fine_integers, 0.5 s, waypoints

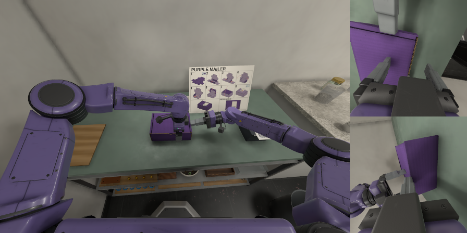R 531 -98 940, -3 96 -28, 1 -28 -96, 0. L 477 -15 937, 6 0 -100, -100 -3 -6, 94. Base. Head 0 49. Camera 125 0 1456, 66 0 -75, 0 -100 0
53095,-9758,94046,-18516,-312,180,0,47699,-1507,93657,-22252,21534,-703,9400,0,0,0,8,8497

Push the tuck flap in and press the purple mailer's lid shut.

53216,-9753,96992,-18632,-289,220,0,47617,-1486,96406,-22394,21677,-397,9400,-8,0,-6,13,8496
